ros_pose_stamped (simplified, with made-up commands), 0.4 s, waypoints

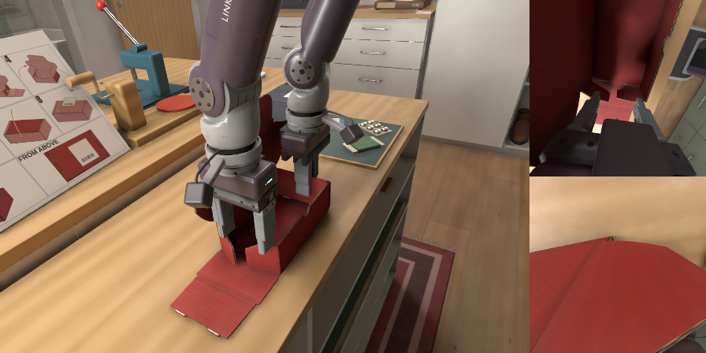R 445 -75 41, 1 1 -100, -1 -100 -1, 13. L 452 115 69, 1 -1 -100, -100 2 -1, 61. Base. Camera 206 411 407, 48 -70 -53, -85 -52 -7
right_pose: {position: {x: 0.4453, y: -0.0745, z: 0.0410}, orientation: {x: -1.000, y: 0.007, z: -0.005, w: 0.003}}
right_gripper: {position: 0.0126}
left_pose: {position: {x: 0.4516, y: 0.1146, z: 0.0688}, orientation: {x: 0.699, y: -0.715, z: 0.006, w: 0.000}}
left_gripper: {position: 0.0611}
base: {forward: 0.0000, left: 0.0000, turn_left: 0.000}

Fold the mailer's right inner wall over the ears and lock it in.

right_pose: {position: {x: 0.4468, y: -0.0758, z: 0.0236}, orientation: {x: -1.000, y: 0.007, z: -0.003, w: -0.001}}
right_gripper: {position: 0.0068}
left_pose: {position: {x: 0.4507, y: 0.1148, z: 0.0606}, orientation: {x: 0.698, y: -0.716, z: 0.005, w: -0.005}}
left_gripper: {position: 0.0618}
base: {forward: 0.0003, left: 0.0001, turn_left: 0.000}
